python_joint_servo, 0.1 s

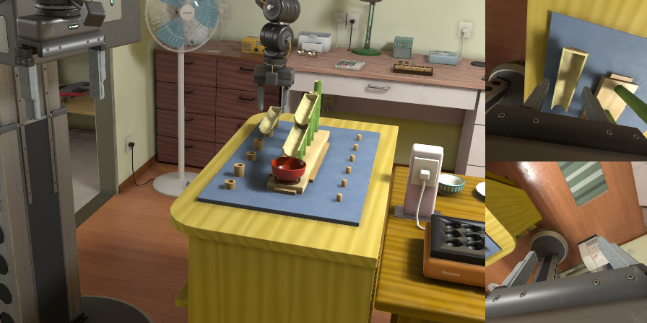R joints -38 138 39 118 -63 27 155, 453 -357 368, 0 0 -100, 0 -100 0, 110. L joints 95 94 -126 109 -61 -10 29, 266 592 87, -1 0 -100, 96 28 -1, 59. Torso joints 784. Base. Camera 1111 -947 629, -48 79 -38, 85 53 3
right.servo_j([-0.658, 2.403, 0.677, 2.068, -1.102, 0.463, 2.714])
right.gripper.move(0.110)
left.servo_j([1.651, 1.634, -2.194, 1.904, -1.061, -0.174, 0.514])
left.gripper.move(0.059)
torso.move(0.784)
base.move(0.000, 0.000, 0.000)

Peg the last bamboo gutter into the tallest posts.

left.servo_j([1.595, 1.591, -2.243, 1.864, -0.951, -0.176, 0.504])
